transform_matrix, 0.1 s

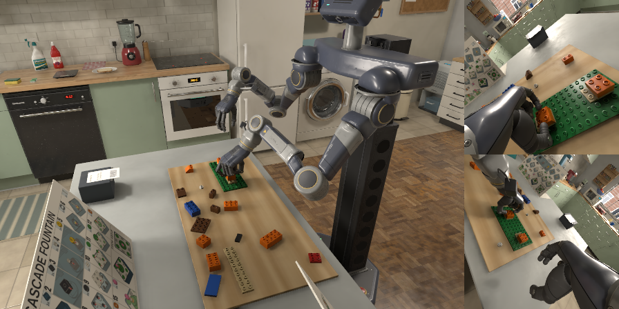R 402 -300 132, -1 0 -100, 87 50 -1, 50, tips 15 14 124, 24 79 126, 7 79 125, -10 40 66, -21 39 59. L 473 -43 32, 1 -4 -100, -100 -5 -1, 16, tips 17 -25 106, 19 -67 108, 6 -45 63, -10 -43 56, -22 -41 51. Base. Camera 767 972 699, -25 -84 -47, -95 30 -3
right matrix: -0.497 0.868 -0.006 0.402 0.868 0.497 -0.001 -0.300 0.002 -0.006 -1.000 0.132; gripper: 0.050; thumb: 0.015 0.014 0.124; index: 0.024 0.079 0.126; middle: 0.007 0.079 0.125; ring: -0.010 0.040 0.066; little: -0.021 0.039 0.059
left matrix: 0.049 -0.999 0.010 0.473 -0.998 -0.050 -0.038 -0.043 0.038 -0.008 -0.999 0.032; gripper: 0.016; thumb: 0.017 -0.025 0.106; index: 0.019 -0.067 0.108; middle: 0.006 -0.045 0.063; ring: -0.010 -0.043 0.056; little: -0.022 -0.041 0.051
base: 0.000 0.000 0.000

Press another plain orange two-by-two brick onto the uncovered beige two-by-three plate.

right matrix: -0.497 0.868 -0.006 0.403 0.868 0.497 -0.003 -0.300 0.001 -0.007 -1.000 0.132; index: 0.024 0.079 0.125; ring: -0.010 0.040 0.065; little: -0.021 0.040 0.059
left matrix: 0.050 -0.999 0.007 0.474 -0.998 -0.050 -0.035 -0.043 0.035 -0.005 -0.999 0.032; gripper: 0.020; thumb: 0.017 -0.021 0.106; index: 0.018 -0.070 0.108; middle: 0.006 -0.045 0.064; little: -0.022 -0.041 0.050
